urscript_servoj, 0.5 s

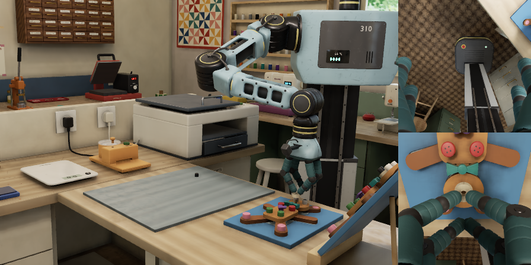R joints 56 48 -79 106 -116 82 8, 428 -186 74, 0 0 -100, -66 -75 0, 3, tips 18 -11 130, 19 9 130, -19 5 130, -19 -6 130. L joints 110 39 -83 110 -69 103 -16, 396 113 400, 0 0 -100, 0 -100 0, 112, tips 19 66 131, 19 -66 131, -19 -66 131, -19 66 131. Torso joints 853. Base. Camera 1587 -415 455, -98 -3 -21, -3 100 2
servoj([0.9755, 0.8430, -1.3806, 1.8432, -2.0196, 1.4288, 0.1449]) # right
rq_move(247) # right
set_thumb([0.018, -0.011, 0.130]) # right
set_index([0.019, 0.009, 0.130]) # right
set_middle([-0.019, 0.005, 0.130]) # right
set_ring([-0.019, -0.006, 0.130]) # right
servoj([1.9155, 0.6854, -1.4426, 1.9123, -1.1956, 1.7975, -0.2818]) # left
rq_move(0) # left
set_thumb([0.019, 0.066, 0.131]) # left
set_index([0.019, -0.066, 0.131]) # left
set_middle([-0.019, -0.066, 0.131]) # left
set_ring([-0.019, 0.066, 0.131]) # left
set_torso([0.853])
set_base([0.000, 0.000, 0.0000])

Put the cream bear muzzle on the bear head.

servoj([0.9577, 0.8297, -1.3923, 1.8120, -2.0389, 1.4009, 0.1364]) # right
rq_move(255) # right
set_thumb([0.018, -0.003, 0.126]) # right
set_index([0.019, -0.006, 0.122]) # right
set_middle([-0.019, -0.012, 0.121]) # right
set_ring([-0.019, 0.011, 0.121]) # right
set_base([0.000, 0.000, 0.0001])
